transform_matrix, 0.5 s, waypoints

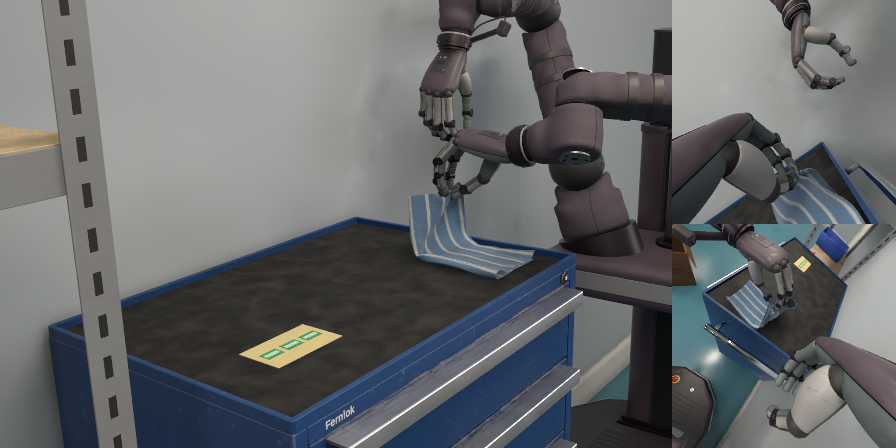R 379 -287 1044, -34 0 -94, 94 0 -34, 26, tips 15 21 140, 21 62 140, 4 63 140, -13 63 136, -27 66 121. L 570 -187 978, 1 -62 -79, 0 79 -62, 0, tips 14 -34 140, 21 -48 142, 3 -44 141, -13 -42 136, -27 -45 120. Camera 1744 557 1301, -73 -63 -26, -64 77 -4
right matrix: -0.002 0.939 -0.345 0.379 1.000 0.003 0.002 -0.287 0.003 -0.345 -0.939 1.044; gripper: 0.026; thumb: 0.015 0.021 0.140; index: 0.021 0.062 0.140; middle: 0.004 0.063 0.140; ring: -0.013 0.063 0.136; little: -0.027 0.066 0.121
left matrix: -1.000 0.003 0.005 0.570 -0.001 0.787 -0.617 -0.187 -0.006 -0.617 -0.787 0.978; gripper: 0.000; thumb: 0.014 -0.034 0.140; index: 0.021 -0.048 0.142; middle: 0.003 -0.044 0.141; ring: -0.013 -0.042 0.136; little: -0.027 -0.045 0.120

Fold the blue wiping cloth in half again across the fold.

right gripper: 0.027; index: 0.021 0.063 0.140; middle: 0.004 0.063 0.141
left matrix: -1.000 0.003 0.004 0.569 0.000 0.787 -0.616 -0.126 -0.005 -0.616 -0.787 0.962; thumb: 0.016 -0.047 0.136; index: 0.020 -0.041 0.138; middle: 0.004 -0.041 0.139; ring: -0.013 -0.043 0.136
